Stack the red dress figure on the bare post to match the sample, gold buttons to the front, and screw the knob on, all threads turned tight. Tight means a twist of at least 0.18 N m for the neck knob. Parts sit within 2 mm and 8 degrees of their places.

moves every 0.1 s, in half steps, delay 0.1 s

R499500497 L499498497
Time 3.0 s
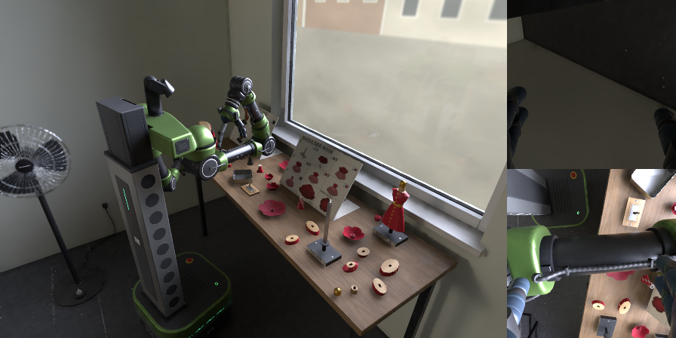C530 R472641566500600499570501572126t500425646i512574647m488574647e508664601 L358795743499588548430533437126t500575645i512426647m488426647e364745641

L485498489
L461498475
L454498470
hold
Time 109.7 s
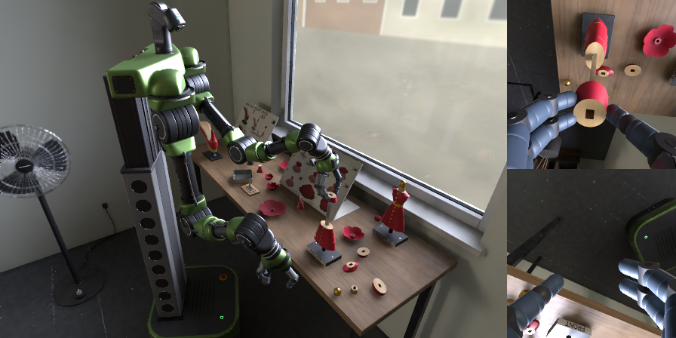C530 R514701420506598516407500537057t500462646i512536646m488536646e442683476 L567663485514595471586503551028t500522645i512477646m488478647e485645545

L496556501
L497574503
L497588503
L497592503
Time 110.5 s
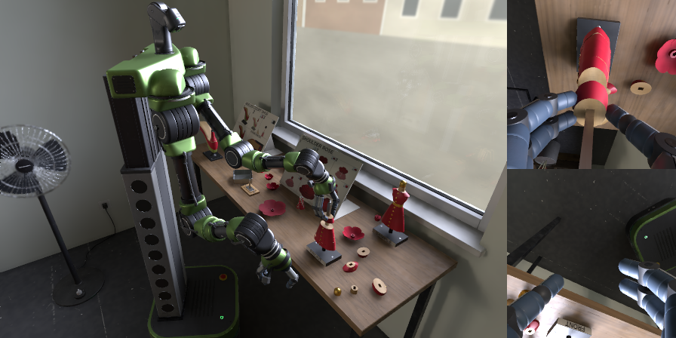C530 R514701420506598516407500537057t500462646i512536646m488536646e442683476 L567688485514595471586503551028t500522645i512477646m488478647e481652549

Lt500489497i500509498m500510497
L496504501t500491497i500507498m500509497
hold
hold
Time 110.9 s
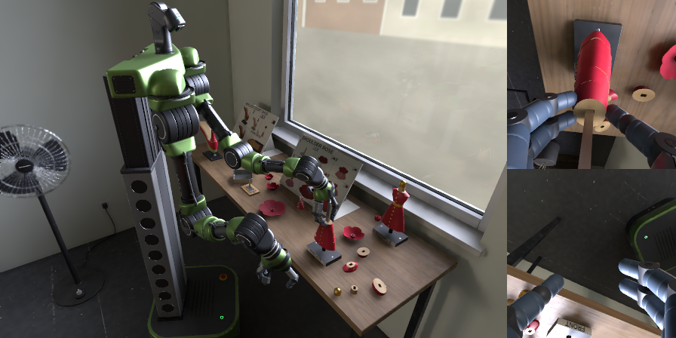C530 R514701420506598516407500537057t500462646i512536646m488536646e442683476 L567693486514595471586503551028t500522645i512477646m488478647e480653550

hold
Lt500493498i500505499m500507498
Lt500498500i500502500m500502500
Lt500501500i500499500m500499500
Lt500502500i500498500m500498500
L499500503t500503500i500496500m500497500
Lm500497500
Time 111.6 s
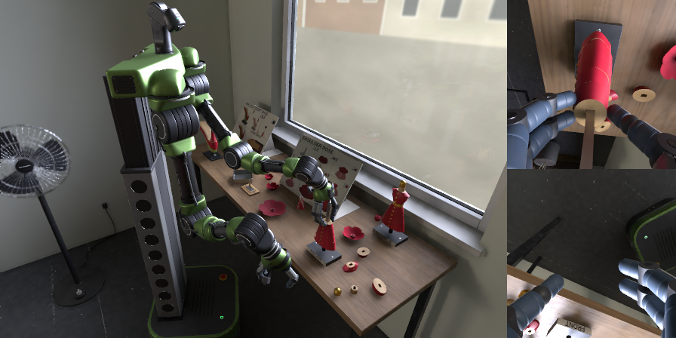C530 R514701420506598516407500537057t500462646i512536646m488536646e442683476 L567693485514595471586503551032t500525645i512476646m488476647e480653550

Lt500502500i500499500
Lt500502500
L496494506t500504500i500497500m500496500
L485480523t500507500i500494500m500494500
L469460545
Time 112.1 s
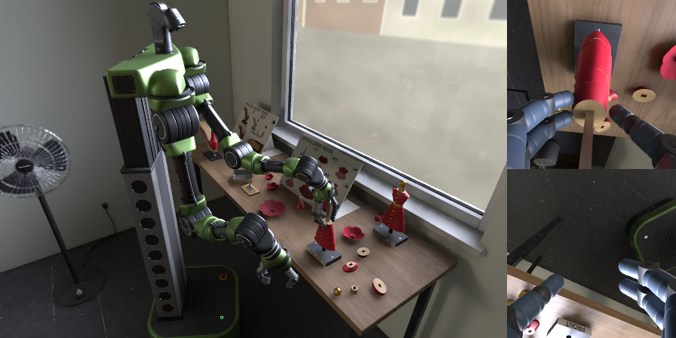C530 R514701420506598516407500537057t500462646i512536646m488536646e442683476 L567693486514595471586503551037t500528646i512473646m488473647e480653550

L452438573
L439422596t500502500i500498500m500498500
L433430614500492500500
L430446625502484499500
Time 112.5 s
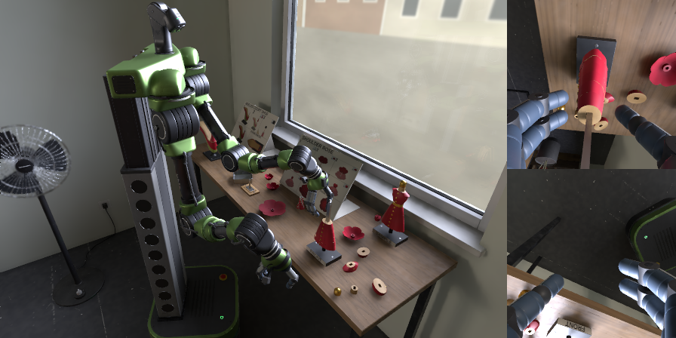C530 R514701420506598516407500537057t500462646i512536646m488536646e442683476 L561684496514594470586503551048t500533646i512468647m488468647e475661556

L428466637502474499500
L428478647502468499500
L424488655502464499500
L425494659502462499500
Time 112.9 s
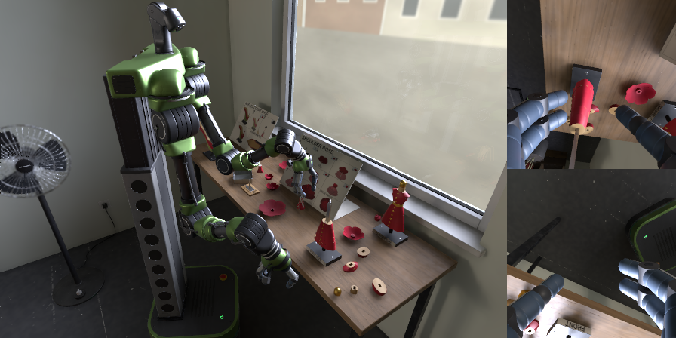C530 R514701420506598516407500537057t500462646i512536646m488536646e442683476 L550677518519594473579502561049t500534646i512467647m488467647e467670567

L425498659502460499500
L426502661501458497500
L426508661501456497500
L428512660501456497500
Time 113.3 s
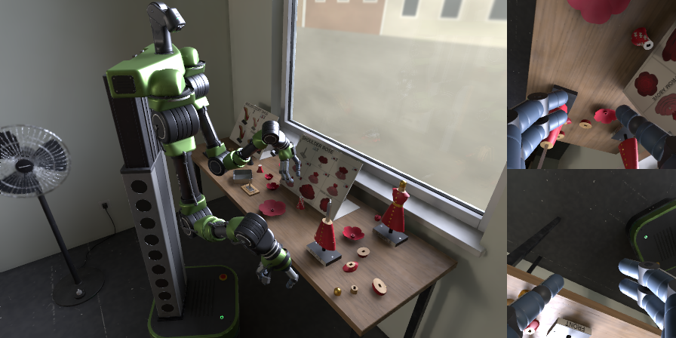C530 R514701420506598516407500537057t500462646i512536646m488536646e443683476 L538676545526594478563501577049t500534646i512467647m488467647e456678579

L427514658502456499500
L427514658502454499500
L427516658503452501500
L428518660504450501500
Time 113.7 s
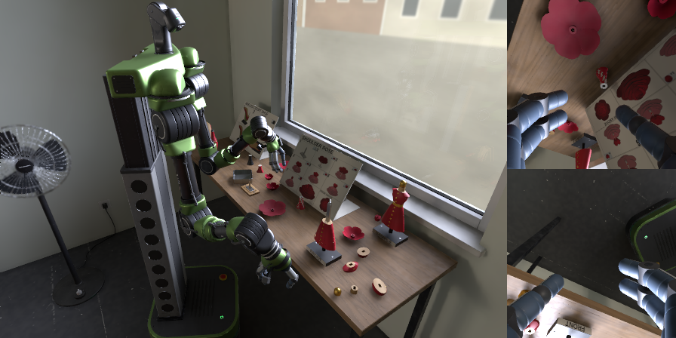C530 R514701420506598516407500537057t500462646i512536646m488536646e443683476 L527679572532594485542500591049t500534646i512467647m488467647e442683590

L430518659504448501500
L430520659505446502500
L429520657503444503500
L429522657504444505500
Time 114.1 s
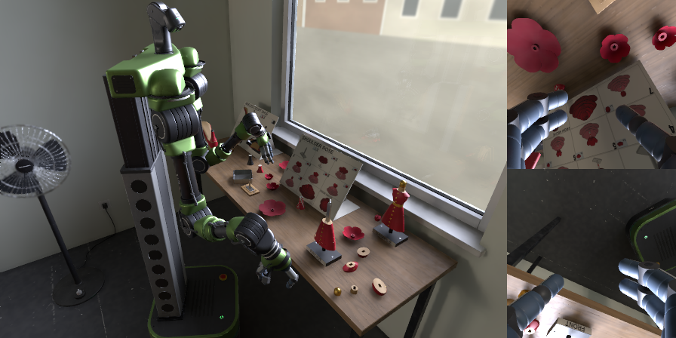C530 R514701420506598516407500537057t500462646i512536646m488536646e443683476 L516682599535594496514499599049t500534646i512467647m488467647e429684596

L429522657504442505500
L429524657504442505500
L429524657504440505500
L429526655503440503500
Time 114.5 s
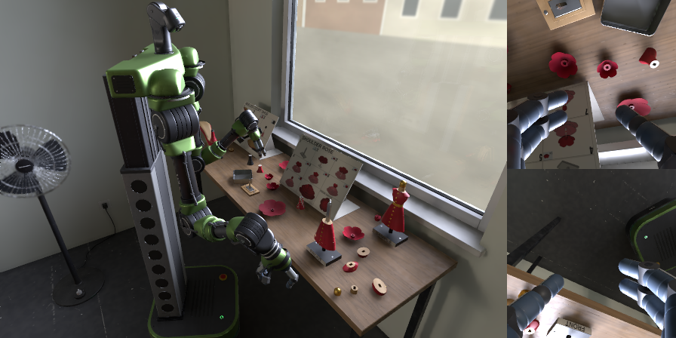C530 R514701420506598516407500537057t500462646i512536646m488536646e443683476 L505685625532595507481499598049t500534646i512467647m488467647e422684595

L429528655503440503500
L427528656503440503500
L427530658501438504500
L427530658501438502500
